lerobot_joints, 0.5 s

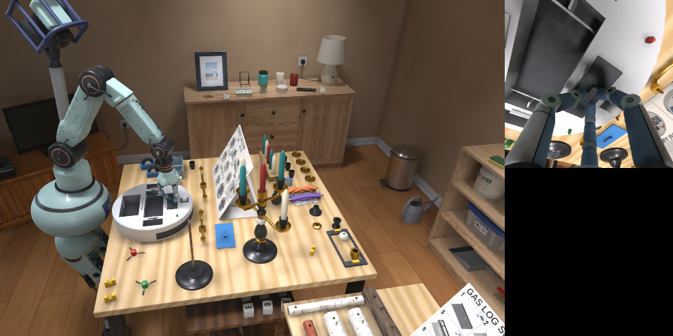R joints 20 22 119 4 32 -26, 404 -145 94, 5 -1 -100, 100 6 5, 16, tips 0 -11 146, 14 13 147, -14 11 147. Torso joints 320. Base. Camera 499 -1490 1080, 16 83 -53, 98 -18 2
{"j1.pos": 19.9, "j2.pos": 22.2, "j3.pos": 119.4, "j4.pos": 3.5, "j5.pos": 31.7, "j6.pos": -26.0, "grip.pos": 11, "thumb_x.pos": 0.0, "thumb_y.pos": -11.4, "thumb_z.pos": 146.4, "index_x.pos": 13.8, "index_y.pos": 12.8, "index_z.pos": 147.1, "middle_x.pos": -14.3, "middle_y.pos": 10.9, "middle_z.pos": 147.4, "t1.pos": 319.7, "forward.pos": 0.0, "left.pos": 0.0, "turn_left.pos": 0.0}

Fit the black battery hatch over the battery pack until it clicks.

{"j1.pos": 20.0, "j2.pos": 21.3, "j3.pos": 119.4, "j4.pos": 3.3, "j5.pos": 32.6, "j6.pos": -25.9, "grip.pos": 1, "thumb_x.pos": 0.0, "thumb_y.pos": -3.7, "thumb_z.pos": 143.2, "index_x.pos": 12.6, "index_y.pos": 8.3, "index_z.pos": 146.9, "middle_x.pos": -11.2, "middle_y.pos": 5.6, "middle_z.pos": 146.0, "t1.pos": 319.2, "forward.pos": 0.2, "left.pos": -0.1, "turn_left.pos": 0.0}
